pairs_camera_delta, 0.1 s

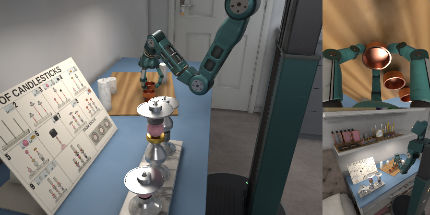R -58 -110 1311, 0 89 45, 52 38 -76, 53, tips 0 -35 152, 31 18 152, -30 17 152. Base. Camera 1285, 1 -89 -45

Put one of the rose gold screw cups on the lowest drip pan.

position x=+0 y=-15 z=-12 rotation rx=+0.0 ry=-0.6 rz=+0.0 grip=-16 thumb thumb_x=+0 thumb_y=+12 thumb_z=-4 index index_x=-16 index_y=-9 index_z=-6 middle middle_x=+16 middle_y=-9 middle_z=-6 | base forward=+0 left=+0 turn_left=+0.0
